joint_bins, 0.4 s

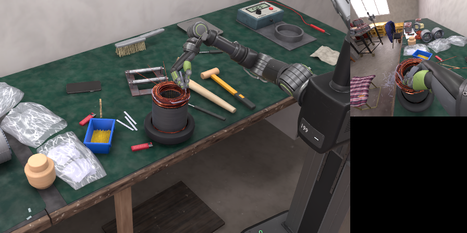R joints 144 121 70 96 -74 -93 16, 356 -412 988, 1 70 -71, 96 -21 -19, 0, tips 22 48 112, 25 62 112, 6 52 111, -12 46 64, -26 44 58. Torso joints 714. Camera 1015 686 1877, -38 -68 -63, -88 47 3

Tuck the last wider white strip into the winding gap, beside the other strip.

121 122 133 139 113 126 133 0 128 128 128 128 128 128 129 134 131 128 128 128 128 128 128 128
